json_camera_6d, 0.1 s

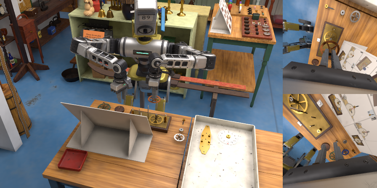R -108 27 1476, 0 81 59, -65 45 -61, 24. L 69 6 1419, 1 81 59, -20 58 -79, 11. Base. Camera 1049, 0 -80 -59
{"right": {"position": [-0.108, 0.027, 1.476], "rotation": [0.761, 0.382, -0.524, -0.648, 0.454, -0.611], "gripper": 0.024}, "left": {"position": [0.069, 0.006, 1.419], "rotation": [0.981, 0.111, -0.162, -0.196, 0.580, -0.790], "gripper": 0.011}, "base": [0.000, 0.000, 0.000]}

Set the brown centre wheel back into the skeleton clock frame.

{"right": {"position": [-0.158, 0.029, 1.490], "rotation": [0.761, 0.382, -0.524, -0.648, 0.454, -0.611], "gripper": 0.024}, "left": {"position": [0.040, 0.010, 1.433], "rotation": [0.980, 0.115, -0.160, -0.197, 0.580, -0.790], "gripper": 0.000}, "base": [0.000, 0.000, 0.000]}
